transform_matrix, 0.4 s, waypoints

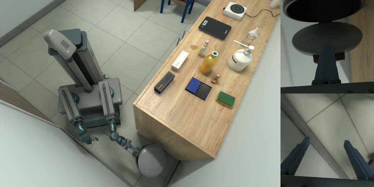R 439 -26 284, 0 0 -100, -10 99 0, 80. L 619 385 455, 61 74 -28, -77 64 2, 0. Camera 697 377 1745, -41 7 -91, 18 98 0
right matrix: -0.995 -0.104 0.000 0.439 -0.104 0.995 0.001 -0.026 0.000 0.002 -1.000 0.284; gripper: 0.080
left matrix: -0.192 -0.769 0.610 0.619 -0.208 0.639 0.740 0.385 -0.959 0.016 -0.283 0.455; gripper: 0.000

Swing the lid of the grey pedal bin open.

right matrix: -0.995 -0.099 -0.001 0.439 -0.099 0.995 -0.001 -0.026 0.001 -0.001 -1.000 0.284
left matrix: -0.105 -0.785 0.611 0.654 0.070 0.607 0.792 0.425 -0.992 0.126 -0.009 0.520
